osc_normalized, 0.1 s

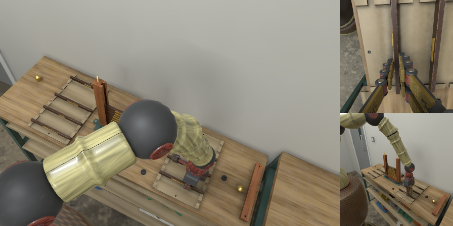R 494 -298 31, 1 1 -100, 100 1 1, 10. Base. Camera 72 -278 1103, 54 15 -83, 42 -90 12

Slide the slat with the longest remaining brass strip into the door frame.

[0.007, 0.006, 0.112, 0.000, 0.000, 0.000, 0.99, 0.000, 0.000, 0.000]
